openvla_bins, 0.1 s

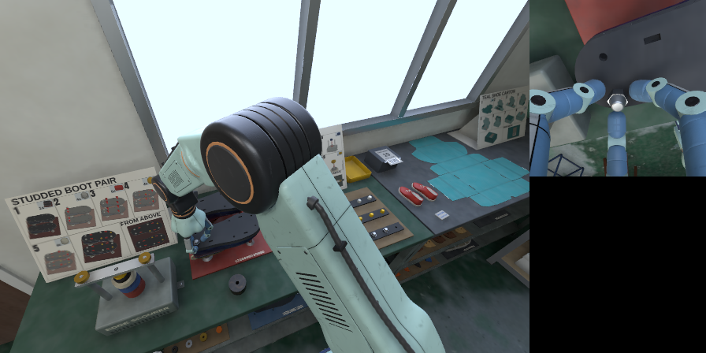R -212 200 692, 0 74 68, 89 31 -34, 26, tips 0 -21 147, 17 10 147, -19 10 147. Base. Camera 767, 0 -73 -68

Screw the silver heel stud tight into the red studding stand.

128 128 128 128 120 120 49 128 128 128 128 128 128 128 128 128 128 128 128
